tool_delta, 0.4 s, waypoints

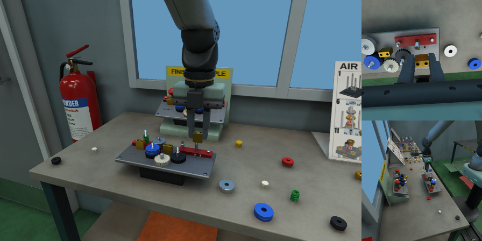R 41 221 442, 1 100 -1, 95 -1 -31, 23. Base. Camera 345, 0 39 92, 100 1 0

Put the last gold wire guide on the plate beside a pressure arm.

R500500506500500500496 B500500500
